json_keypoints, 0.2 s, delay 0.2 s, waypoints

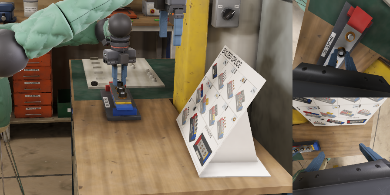R 604 -712 332, 0 0 -100, 0 -100 0, 110. L 561 -291 87, 0 1 -100, 98 18 0, 23. Camera 164 -1978 581, 27 91 -30, 96 -28 3
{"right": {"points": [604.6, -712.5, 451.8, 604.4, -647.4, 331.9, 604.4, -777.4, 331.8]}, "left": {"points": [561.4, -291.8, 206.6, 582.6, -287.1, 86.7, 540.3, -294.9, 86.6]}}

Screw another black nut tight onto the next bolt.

{"right": {"points": [605.2, -712.3, 451.6, 605.0, -647.3, 331.7, 604.5, -777.3, 331.6]}, "left": {"points": [561.1, -291.5, 206.2, 589.3, -285.8, 86.3, 534.2, -296.3, 86.0]}}
